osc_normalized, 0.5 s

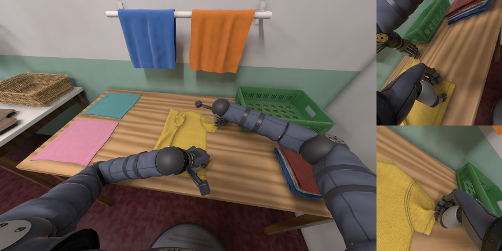R 643 -81 18, 4 0 -100, 95 -30 3, 3, tips 16 41 122, 20 58 124, 4 60 125, -12 57 122, -28 59 109. L 367 -4 22, 4 -2 -100, -79 61 -5, 31, tips 15 -24 124, 21 -70 125, 4 -70 125, -13 -71 122, -27 -73 109. Base. Head 8 45. Camera 128 7 502, 70 10 -70, 14 -99 0

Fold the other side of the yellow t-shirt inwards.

[0.000, 0.000, 0.000, 0.000, 0.000, 0.000, 0.83, 0.000, -0.021, 0.008, 0.006, 0.006, 0.006, 0.000, 0.000, 0.000, 0.000, -0.017, 0.000, 0.000, -0.014, 0.000, -0.004, 0.001, 0.002, 0.000, 0.000, 0.000, 0.33, 0.000, 0.000, 0.000, 0.000, 0.000, 0.000, 0.000, 0.000, 0.000, 0.000, 0.000, 0.000, 0.000, 0.000, 0.000, 0.000, 0.000, 0.000, 0.000, 0.000]
